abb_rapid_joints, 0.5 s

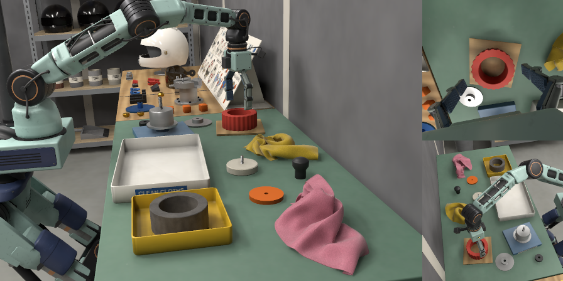R joints 8 59 52 58 -43 81 20, 649 157 84, 0 0 -100, 24 -97 0, 138. Torso joints 232. Base. Camera 378 -1388 480, 11 94 -31, 99 -12 -4
MoveAbsJ [8.3,58.5,52.0,57.8,-42.9,80.7,20.2], vmax, fine, tool0;
g_MoveTo 137.8;
Set_torso [232.0];
Set_base [0.0,0.0,0.0];

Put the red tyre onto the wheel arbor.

MoveAbsJ [8.6,60.8,50.1,60.4,-43.7,76.0,21.0], vmax, fine, tool0;
Set_base [0.1,0.0,0.0];
